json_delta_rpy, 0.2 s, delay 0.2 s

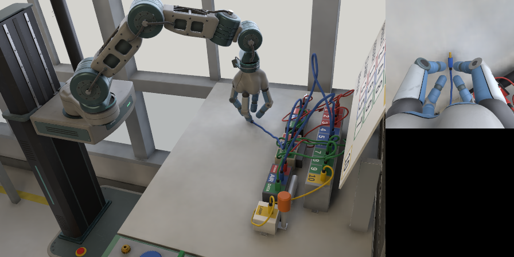R 632 109 909, -1 0 -100, 100 -2 -1, 29, tips 0 -24 157, 24 0 158, 0 24 157, -24 0 157. Base. Camera 938 -900 1634, -37 72 -59, 92 38 -12

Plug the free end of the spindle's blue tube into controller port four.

{}
